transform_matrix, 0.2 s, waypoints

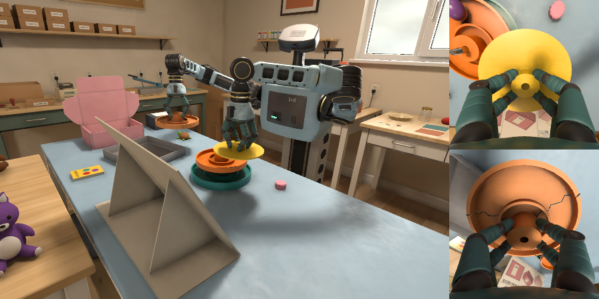R 483 -308 170, 11 15 -98, -81 59 0, 31, tips 18 -23 130, 19 25 131, -19 24 131, -19 -25 131. L 545 125 168, 1 0 -100, -3 100 0, 20, tips 19 20 130, 19 -16 130, -19 -16 130, -19 20 130. Base. Camera 1081 628 438, -64 -67 -37, -73 68 2
right matrix: -0.581 -0.806 0.113 0.483 -0.791 0.592 0.154 -0.308 -0.191 0.000 -0.982 0.170; gripper: 0.031; thumb: 0.018 -0.023 0.130; index: 0.019 0.025 0.131; middle: -0.019 0.024 0.131; ring: -0.019 -0.025 0.131
left matrix: -1.000 -0.029 0.005 0.545 -0.029 1.000 0.005 0.125 -0.005 0.005 -1.000 0.168; gripper: 0.020; thumb: 0.019 0.020 0.130; index: 0.019 -0.016 0.130; middle: -0.019 -0.016 0.130; ring: -0.019 0.020 0.130
base: 0.000 0.000 0.000

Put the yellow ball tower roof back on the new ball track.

right matrix: -0.581 -0.806 0.114 0.483 -0.791 0.592 0.155 -0.308 -0.192 0.000 -0.981 0.170; gripper: 0.016; thumb: 0.019 -0.009 0.126; index: 0.020 0.001 0.122; middle: -0.018 0.000 0.122; ring: -0.018 0.000 0.121
left matrix: -1.000 -0.012 0.001 0.522 -0.012 1.000 -0.002 0.056 -0.001 -0.002 -1.000 0.192; gripper: 0.006; thumb: 0.019 0.013 0.128; index: 0.019 0.000 0.124; middle: -0.019 -0.003 0.125; ring: -0.019 0.001 0.123
